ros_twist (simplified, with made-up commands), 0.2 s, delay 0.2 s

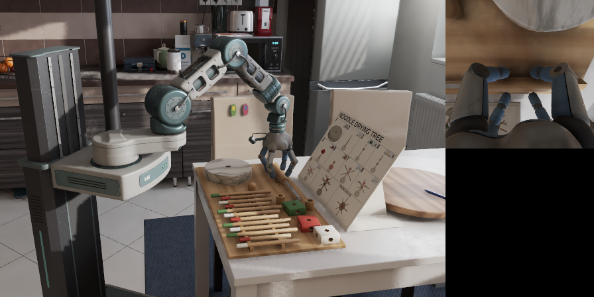R 449 460 787, 6 4 -100, 21 98 5, 62, tips 0 -40 157, 41 0 157, 0 41 157, -41 0 157. Base. Camera 816 -1087 1439, -34 88 -34, 93 36 1

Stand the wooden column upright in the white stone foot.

twist: {linear: {x: -0.001, y: -0.003, z: 0.001}, angular: {x: -0.05, y: 0.08, z: 0.00}}
gripper: {position: 0.058}
thumb: {thumb_x: 0.000, thumb_y: 0.014, thumb_z: -0.004}
index: {index_x: -0.017, index_y: 0.000, index_z: -0.002}
middle: {middle_x: 0.000, middle_y: -0.016, middle_z: -0.002}
ring: {ring_x: 0.017, ring_y: 0.000, ring_z: -0.002}
cmd_vel: {linear: {x: 0.000, y: 0.000}, angular: {z: 0.00}}
